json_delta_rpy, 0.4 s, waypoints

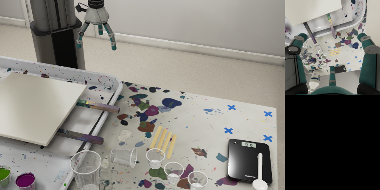R 646 -52 412, -1 -3 -100, 3 100 -3, 140, tips 0 -78 147, 67 39 147, -67 39 147. Camera 1823 -508 1105, -69 39 -61, 49 87 1

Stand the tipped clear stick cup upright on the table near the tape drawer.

{"arm": {"position": {"x": 77.7, "y": -12.2, "z": 4.8}, "rotation": {"roll": -9.7, "pitch": 1.2, "yaw": -12.8}, "grip": 0.78, "thumb": {"thumb_x": 0.0, "thumb_y": 13.7, "thumb_z": 0.0}, "index": {"index_x": -14.6, "index_y": -8.2, "index_z": 0.0}, "middle": {"middle_x": 14.6, "middle_y": -8.2, "middle_z": 0.0}}}
